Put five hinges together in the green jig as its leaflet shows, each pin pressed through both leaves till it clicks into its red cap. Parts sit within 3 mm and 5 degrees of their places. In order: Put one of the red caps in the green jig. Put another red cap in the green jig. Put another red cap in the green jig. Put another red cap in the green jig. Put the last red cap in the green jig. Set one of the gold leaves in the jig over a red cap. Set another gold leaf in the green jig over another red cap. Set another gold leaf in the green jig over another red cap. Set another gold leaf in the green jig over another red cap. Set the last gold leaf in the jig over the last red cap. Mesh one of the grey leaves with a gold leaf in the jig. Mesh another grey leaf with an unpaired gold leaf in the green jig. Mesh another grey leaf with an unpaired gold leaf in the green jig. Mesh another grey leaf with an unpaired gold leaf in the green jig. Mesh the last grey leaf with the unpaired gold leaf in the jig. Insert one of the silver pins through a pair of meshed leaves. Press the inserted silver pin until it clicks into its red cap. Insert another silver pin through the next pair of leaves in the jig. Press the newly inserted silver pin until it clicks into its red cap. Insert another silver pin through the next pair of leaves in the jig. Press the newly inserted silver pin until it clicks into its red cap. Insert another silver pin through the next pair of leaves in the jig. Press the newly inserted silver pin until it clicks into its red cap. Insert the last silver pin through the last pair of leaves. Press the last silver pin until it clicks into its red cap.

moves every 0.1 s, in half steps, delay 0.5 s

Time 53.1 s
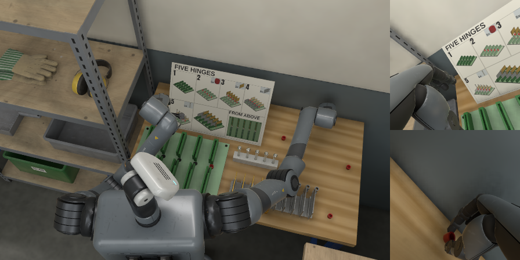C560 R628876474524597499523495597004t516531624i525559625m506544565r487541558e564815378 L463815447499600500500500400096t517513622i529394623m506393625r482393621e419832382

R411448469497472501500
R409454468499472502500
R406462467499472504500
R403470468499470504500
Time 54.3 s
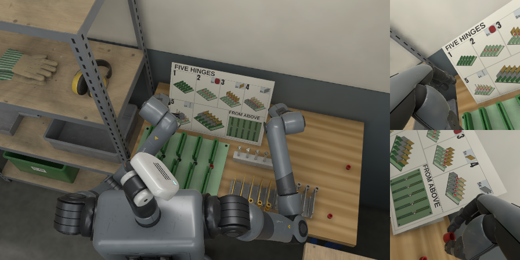C560 R573844454521597513464496593004t516531624i525559625m506544565r487541558e568827343 L463815447499600500500500400096t517513622i529394623m506393625r482393621e419832382

R404528466499472502500e483514483
R406532467499472502500e485512484
R408540467499472502500
R409544468499474502500
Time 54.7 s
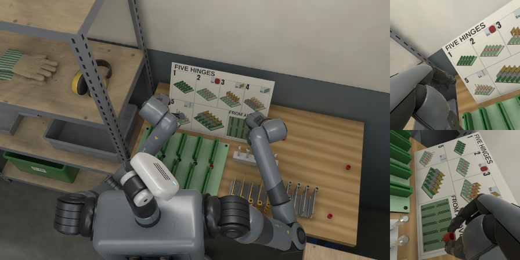C560 R550845446518597517446495584004t516531624i525559625m506544565r487541558e566829337 L463815447499600500500500400096t517513622i529394623m506393625r482393621e419832382

R411548469499474502500
R416552468500474500500
R421552470500474500500
R428546475499476502500
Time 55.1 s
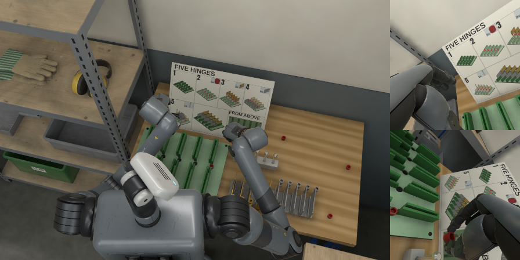C560 R526852438513597520427496569004t516531624i525559625m506544565r487541558e563831333 L463815447499600500500500400096t517513622i529394623m506393625r482393621e419832382

R449532483499484502500
R468518488499490502500
R485510494
R496502499
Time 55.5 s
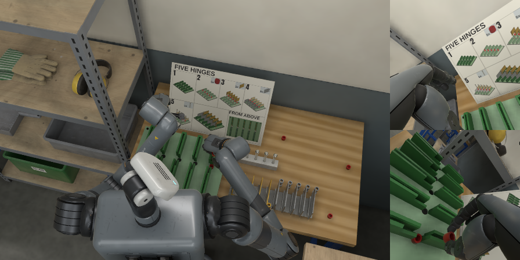C560 R507863431509597522415496553004t516531624i525559625m506544565r487541558e560833331 L463815447499600500500500400096t517513622i529394623m506393625r482393621e419832382

hold
hold
R495508502
R489514507501500498500e485510505
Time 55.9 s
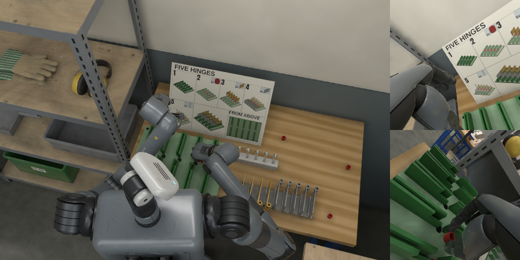C560 R497869427506597522410495543004t516531624i525559625m506544565r487541558e558835332 L463815447499600500500500400096t517513622i529394623m506393625r482393621e419832382

R484518509
R482522508499500497500
R483520506
R486518503
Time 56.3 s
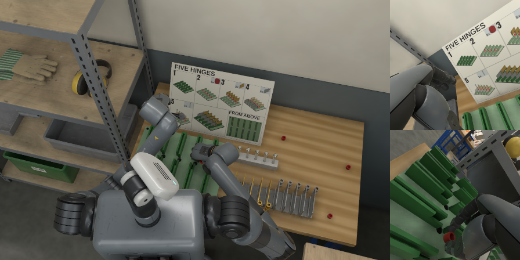C560 R496869427505597522410495543004t516531624i525559625m506544565r487541558e558835332 L463815447499600500500500400096t517513622i529394623m506393625r482393621e419832382

R488516504
R489514502
R493510502
R495508502
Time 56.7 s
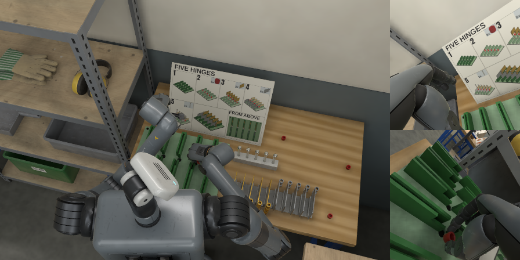C560 R493874429507597522410497543004t516531624i525559625m506544565r487541558e555837334 L463815447499600500500500400096t517513622i529394623m506393625r482393621e419832382

R496506500
R496504500
R498504499
R498504499
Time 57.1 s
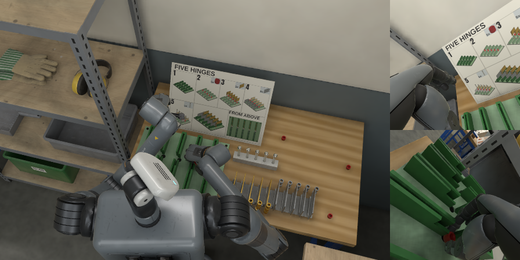C560 R491877430507597522410497543004t516531624i525559625m506544565r487541558e553838335 L463815447499600500500500400096t517513622i529394623m506393625r482393621e419832382

hold
R500504500
hold
hold
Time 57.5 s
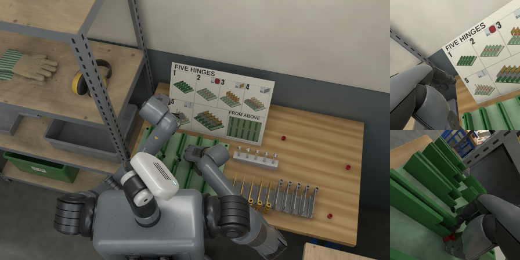C560 R489878430507597522410497543004t516531624i525559625m506544565r487541558e552839335 L463815447499600500500500400096t517513622i529394623m506393625r482393621e419832382

Rt502504499i500497499
Rt500501500i500500501
Rt500499500i500501500
Rt500499500i500502500
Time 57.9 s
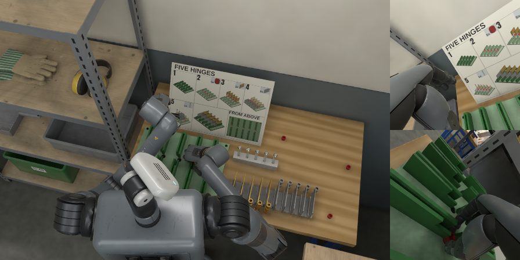C560 R489878430507597522410496543004t516531624i525559625m506544565r487541558e552839335 L463815447499600500500500400096t517513622i529394623m506393625r482393621e419832382

Rt500498500i500503500
R500502500t501498500i501504500
Rt501492499i501512500m500500504r500499503
Ri501514500m500500506r500499505
Rt500496500i501513500m500500506r500499506
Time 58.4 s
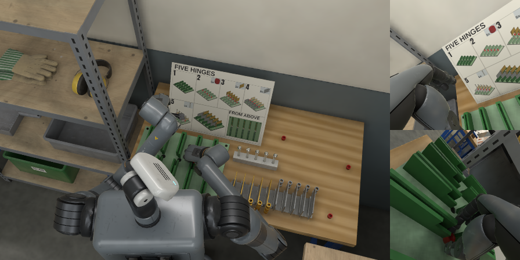C560 R489878430507597522410496543006t516529624i525559625m506544565r487541558e552839335 L463815447499600500500500400096t517513622i529394623m506393625r482393621e419832382

Ri501509500m500500506r500500505
Rt500502500
R500500500m500500503r500500502
Ri500501500
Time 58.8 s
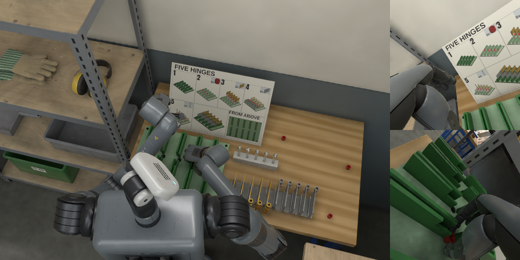C560 R489878430507597522410496543010t516526624i525562625m506544566r487541559e552839335 L463815447499600500500500400096t517513622i529394623m506393625r482393621e419832382

Ri500499500r500500501
Ri500498500
Ri499496500
hold
